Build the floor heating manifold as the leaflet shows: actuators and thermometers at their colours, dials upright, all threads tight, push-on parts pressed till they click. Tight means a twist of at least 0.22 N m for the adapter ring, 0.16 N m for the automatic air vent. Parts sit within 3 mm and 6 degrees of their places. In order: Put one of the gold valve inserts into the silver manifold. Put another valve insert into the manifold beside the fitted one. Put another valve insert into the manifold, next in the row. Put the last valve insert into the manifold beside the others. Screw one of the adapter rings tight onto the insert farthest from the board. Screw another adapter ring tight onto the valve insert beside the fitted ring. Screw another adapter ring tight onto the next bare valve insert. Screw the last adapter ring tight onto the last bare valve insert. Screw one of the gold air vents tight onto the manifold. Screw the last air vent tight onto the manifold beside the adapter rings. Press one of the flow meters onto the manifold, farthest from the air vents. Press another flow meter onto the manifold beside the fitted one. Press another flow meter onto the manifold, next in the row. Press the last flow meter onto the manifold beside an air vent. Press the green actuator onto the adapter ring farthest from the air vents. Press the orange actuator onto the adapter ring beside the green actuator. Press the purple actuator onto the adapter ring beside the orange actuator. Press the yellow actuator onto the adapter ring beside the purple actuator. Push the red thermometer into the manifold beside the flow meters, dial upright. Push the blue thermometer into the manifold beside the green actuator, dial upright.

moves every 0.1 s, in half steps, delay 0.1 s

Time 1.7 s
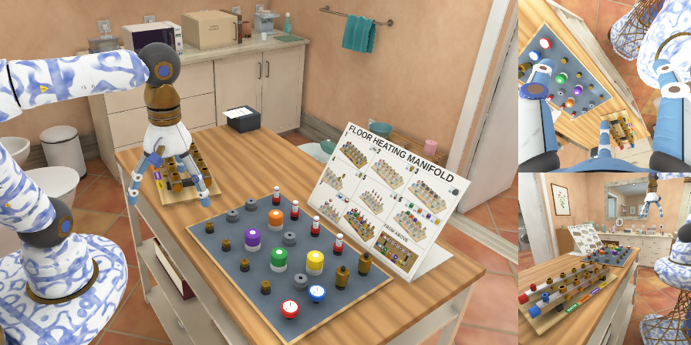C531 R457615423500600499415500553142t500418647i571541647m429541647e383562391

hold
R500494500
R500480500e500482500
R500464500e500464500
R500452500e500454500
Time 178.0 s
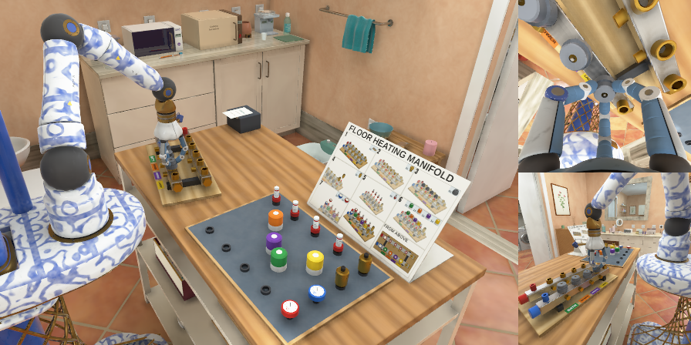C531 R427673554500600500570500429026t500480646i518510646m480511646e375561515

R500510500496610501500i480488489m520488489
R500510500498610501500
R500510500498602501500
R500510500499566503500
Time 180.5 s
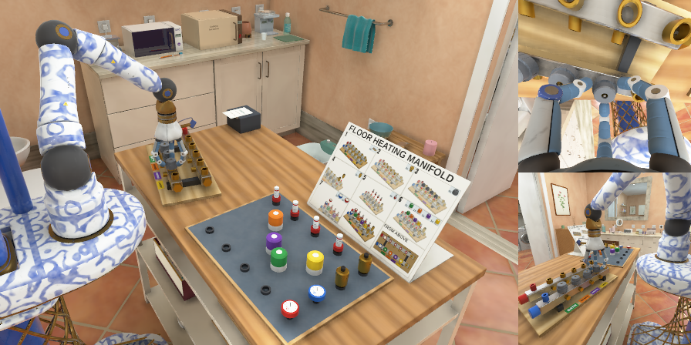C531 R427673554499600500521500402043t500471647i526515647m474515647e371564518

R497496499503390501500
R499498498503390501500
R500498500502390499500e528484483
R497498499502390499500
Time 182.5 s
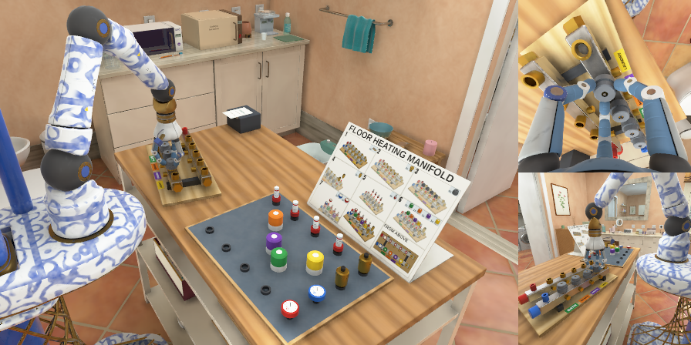C531 R426674554500600501420500560032t500476647i521512647m479512647e399554502

Rt500506498i494497497m505497498
Rt500509497i492496496m507497496
R500502500500526500500i491495496m507496496
R500502500500570500500t500508497i490494496m508495496
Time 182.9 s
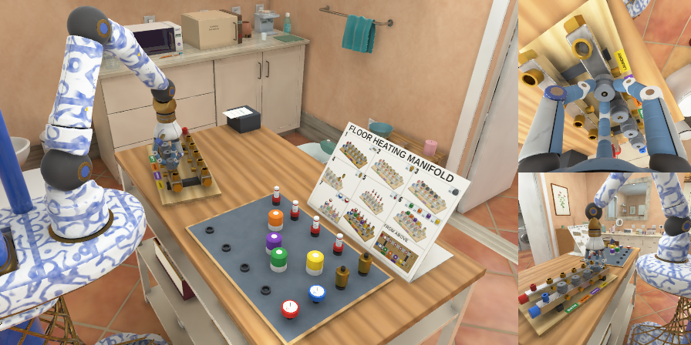C531 R426674554500600500420500561029t500477647i520511647m481511647e399554502

R500502500498602501500t500509497i489494495m509494496
R500504500498612501500t500510496i488493494m510494495
R500504500498614501500t500511496i488493495m511493495e472504517
R500504500498614501500t500512495i487493494m512493494
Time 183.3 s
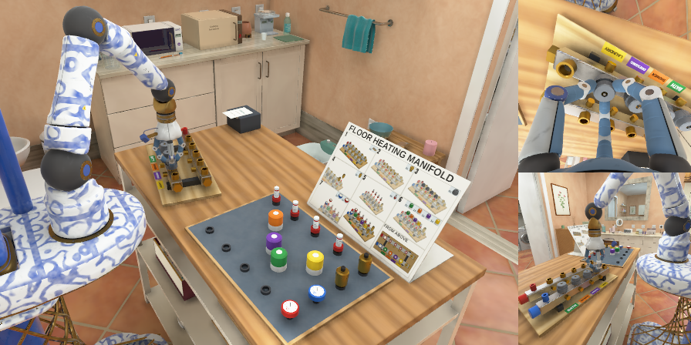C531 R426674554500600500480500598027t500478647i519511646m482511646e395554504

R498504501498614501500t500512495i486492493m513492494
R498504501500614500500t500513495i485491493
R498504501500614500500t500514494i484491492m515491493
R500504500498614501500t500515494i483490492m516491492e468510518
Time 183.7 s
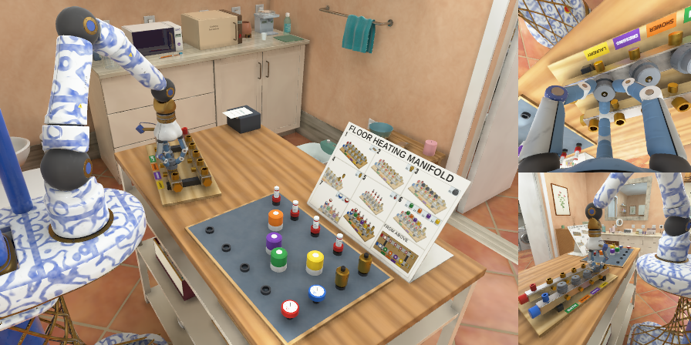C531 R426674554501600500559499581027t500478647i518511646m481510646e390555507

R500504500499614503500t500516493i482489491m517490491
R498506501499614503500i481489490m518489490
R498506501498614501500t500517492i480488489m519489489
R498506501498614501500e463518520
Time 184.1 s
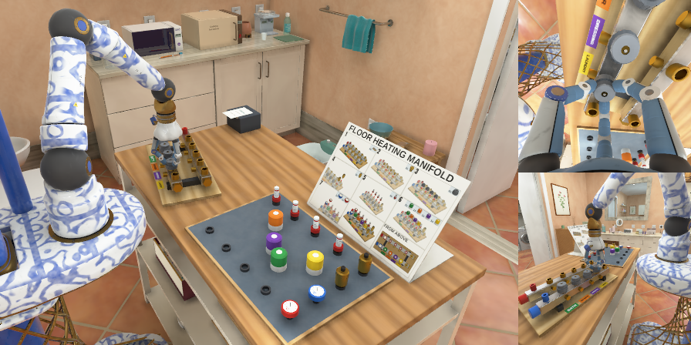C531 R427673554500600500599500511027t500478647i518511646m481510646e384557510

R498506501498612501500
R500506500499614503500
R500506500501614502500
R498508501498614501500e462524525
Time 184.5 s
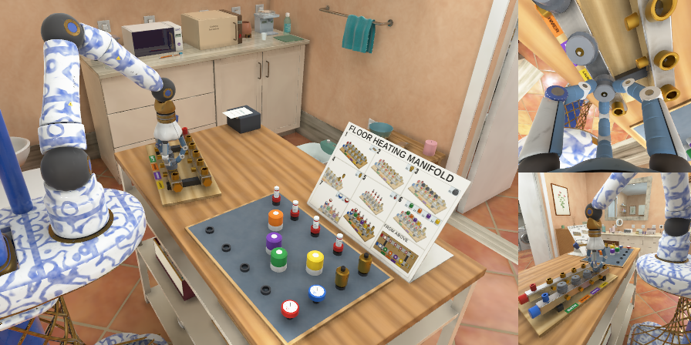C531 R427673554500600500575500434027t500478647i518511646m481510646e377560513

R498508501498614501500e459530528
R500508500499614503500e463530527
R500508500501614502500i481487489m521490489e466532523
R500508500498612501500e466534523
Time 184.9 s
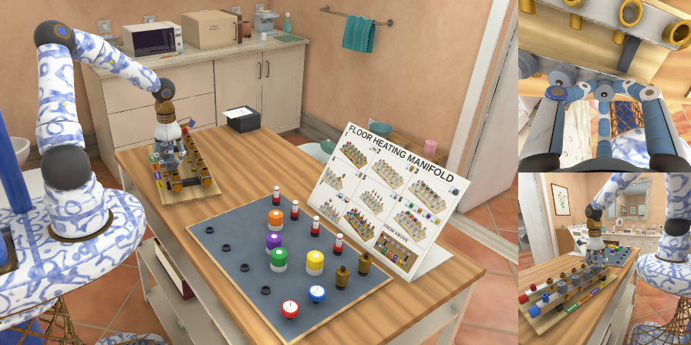C531 R426673554500600500503500400027t500478647i518511646m481510646e369565518

R500508500498614501500e467536525
R500508500501614502500e469536525
R500508500501588502500e477530517
R500508500500544500500i482486490e489518511
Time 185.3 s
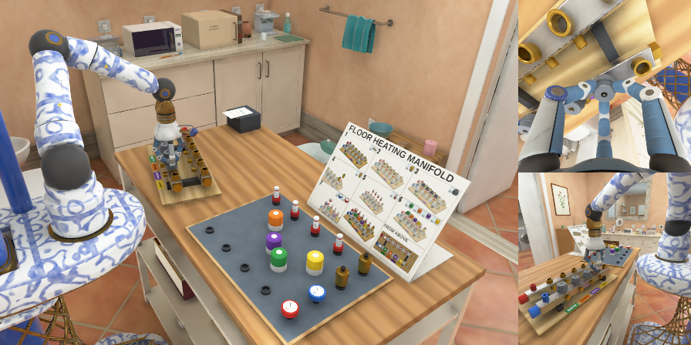C531 R426673554500600500430500429027t500478647i518511646m481510646e362572523

Re498506505
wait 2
Rt500509497i490493496m511495496
Rt500499500i499500500m501500500
Ri501500500m499500500
Rt500498500i502501500m498501500
Rt500498500i502501500m498501500
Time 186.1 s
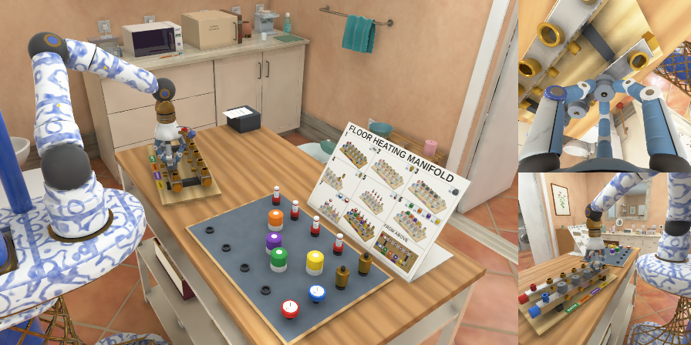C531 R426673554500600500422500437029t500477647i518511646m480511646e360574524

Rt500497500i503502501m498501500
Rt500493500i507503501m494503500
Rt500492500i508504501m494504500
Rt500494500i507504501m494504501
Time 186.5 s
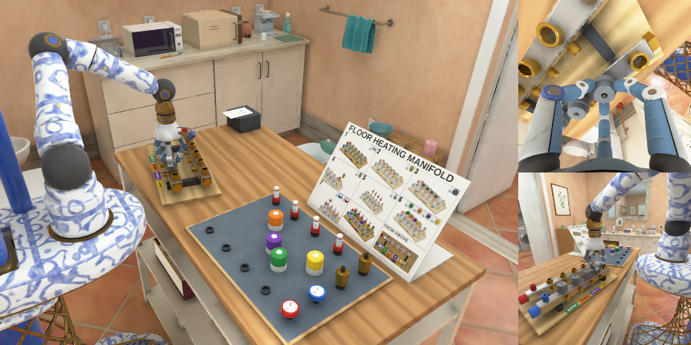C531 R426674554500600500422500437035t500474646i521513646m478512646e360574524

Rt500499500i502501501m498502501
Rm501500500
R500498500t500502500
R500498500500476500500i499499500m501499500
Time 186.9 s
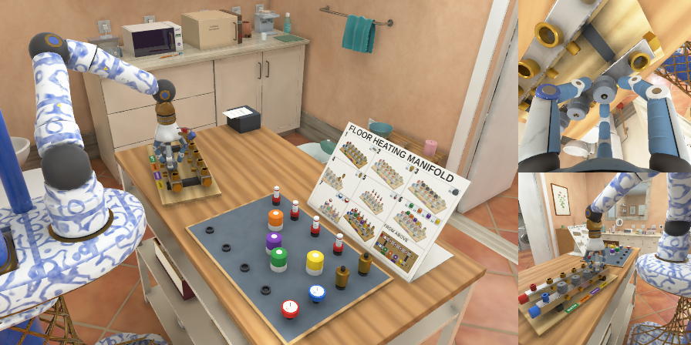C531 R426674554500600500422500437045t500469646i527515647m474515646e360574524

R500496500500432500500
R500496500502402499500
R500494500502392499500
R500496500502390499500
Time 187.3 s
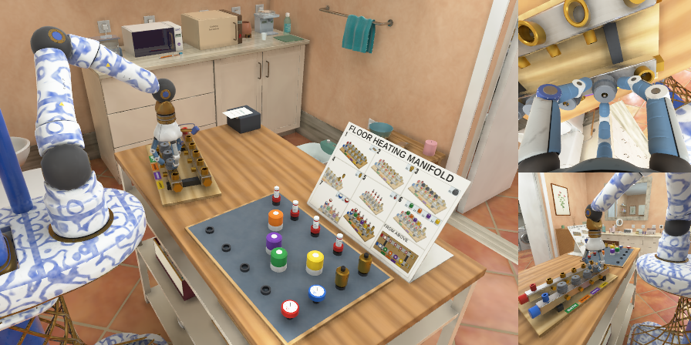C531 R426674554500600500464500407044t500470646i526515647m474515647e364570521

R500496500502388499500
R500498500500388500500e531476480
R500498500500390500500
R500498500502390499500
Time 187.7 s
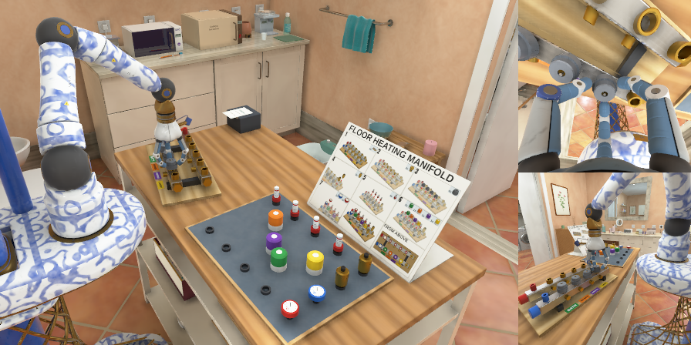C531 R426673554500600500544500410044t500470646i526515647m474515647e371563516

R500498500502390499500
R500500500502390499500
R500500500500390500500e529486487
R500498500500390500500
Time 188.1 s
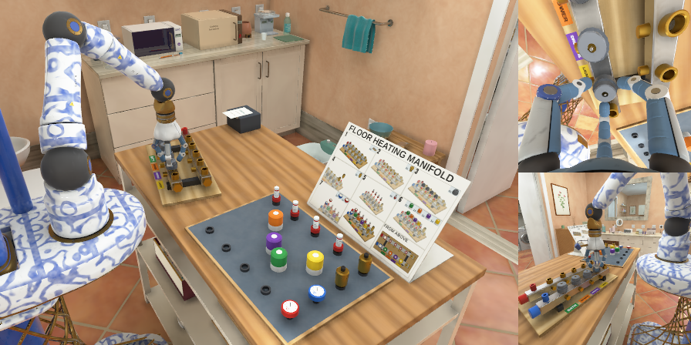C531 R426673554501600500596500471044t500470646i526515647m474515647e379559512

R500498500502390499500
R502498499502390499500
R502498499500388500500
R500500500500388500500
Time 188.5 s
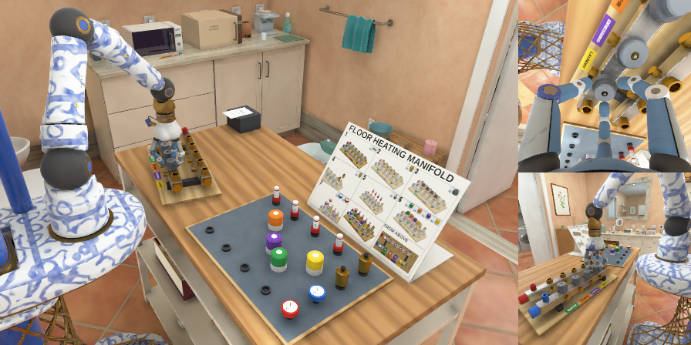C531 R426673554501600500586499550044t500470646i526515647m474515647e385556509

R500500500500390500500e522496490
R500498500500390500500
R500498500500390500500
R500500500502390499500
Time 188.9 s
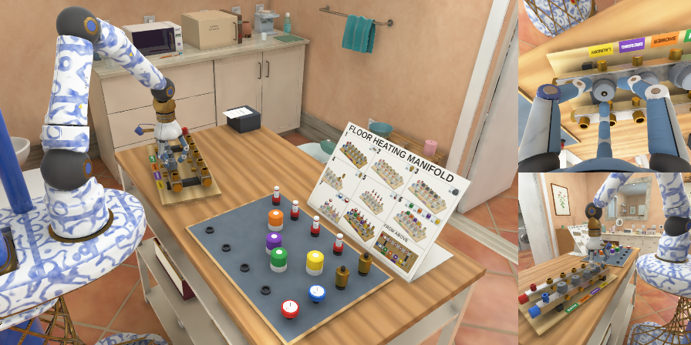C531 R426673554501600500522500598044t500470646i526515647m474515647e391555506

R500502500502390499500
R500502500500390500500t500505500i495497499m504498500
R500502500500390500500
R500502500500414500500i495497500m504498500e514500497
